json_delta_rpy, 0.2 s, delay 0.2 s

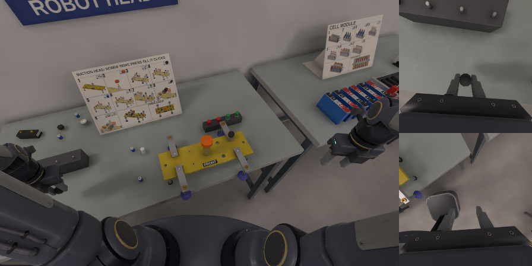R 325 -420 1068, 0 0 -100, -10 -100 0, 50. L 252 507 953, 0 1 -100, 41 -91 -1, 26. Base. Head 1 54. Camera 45 2 1593, 59 2 -81, 3 -100 0

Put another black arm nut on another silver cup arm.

{"left": {"position": {"x": 12.3, "y": -50.3, "z": 9.4}, "rotation": {"roll": 0.3, "pitch": 0.0, "yaw": 1.7}, "grip": 0.00}}
